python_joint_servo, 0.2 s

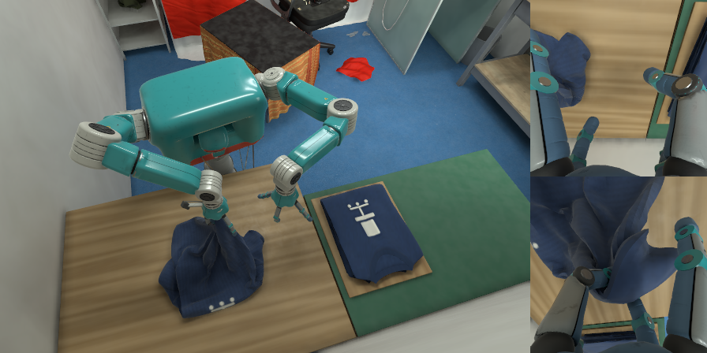R joints 134 41 -120 105 -50 58 131, 424 -104 198, 4 -3 -100, -40 91 -4, 2, tips 0 -8 122, 77 0 122, 0 7 125, -75 0 122. L joints 99 44 -72 93 -82 92 -163, 486 109 217, 9 -1 -100, -61 79 -6, 73, tips 0 43 124, 92 0 112, 0 -44 123, -93 0 111. Torso joints 373. Base. Camera 834 -116 1132, -46 20 -86, 41 91 0
right.servo_j([2.346, 0.720, -2.092, 1.830, -0.872, 1.014, 2.278])
right.gripper.move(0.002)
right.move_thumb(0.000, -0.008, 0.122)
right.move_index(0.077, 0.000, 0.122)
right.move_middle(0.000, 0.007, 0.125)
right.move_ring(-0.075, 0.000, 0.122)
left.servo_j([1.725, 0.768, -1.256, 1.615, -1.425, 1.606, -2.842])
left.gripper.move(0.073)
left.move_thumb(0.000, 0.043, 0.124)
left.move_index(0.092, 0.000, 0.112)
left.move_middle(0.000, -0.044, 0.123)
left.move_ring(-0.093, 0.000, 0.111)
torso.move(0.373)
base.move(0.000, 0.000, 0.000)

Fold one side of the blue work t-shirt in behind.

right.servo_j([2.336, 0.807, -2.078, 1.807, -0.904, 1.084, 2.089])
right.gripper.move(0.000)
right.move_thumb(0.000, 0.022, 0.097)
right.move_index(0.076, 0.000, 0.122)
right.move_middle(0.000, -0.036, 0.075)
left.move_index(0.096, 0.000, 0.108)
left.move_ring(-0.096, 0.000, 0.108)
